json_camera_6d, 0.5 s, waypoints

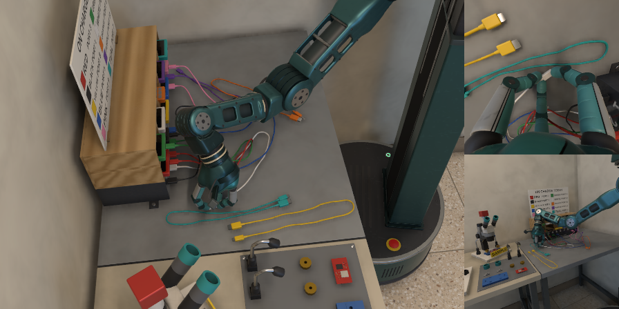R -36 114 1237, -5 64 77, -80 -49 35, 14, tips 0 -8 153, 23 13 153, -9 5 153. Base. Camera 1058, -6 -62 -78
{"arm": {"position": [-0.036, 0.114, 1.237], "rotation": [-0.601, 0.593, -0.537, -0.798, -0.488, 0.354], "gripper": 0.014, "thumb": [0.000, -0.008, 0.153], "index": [0.023, 0.013, 0.153], "middle": [-0.009, 0.005, 0.153]}, "base": [0.000, 0.000, 0.000]}

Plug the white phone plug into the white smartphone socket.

{"arm": {"position": [-0.035, 0.106, 1.227], "rotation": [-0.596, 0.545, -0.590, -0.793, -0.515, 0.325], "gripper": 0.000, "thumb": [0.000, -0.001, 0.149], "index": [0.023, 0.013, 0.153], "middle": [0.002, -0.002, 0.147]}, "base": [0.000, 0.000, 0.000]}
